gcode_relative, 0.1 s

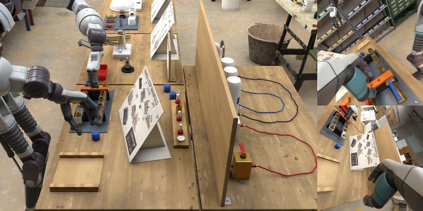R 489 -590 335, 37 -30 -88, 58 82 -4, 52, tips 21 22 153, 30 94 155, 6 94 155. L 421 93 112, 5 -1 -100, 3 100 -1, 38, tips 21 -28 153, 30 -86 154, 6 -87 154. Base. Camera 732 -1712 1185, 2 83 -56, 100 -2 1

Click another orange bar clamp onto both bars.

T2 G91 G1 X13.8 Y9.9 Z6.2 A-1.0 B-3.6 C0.2 S37.8
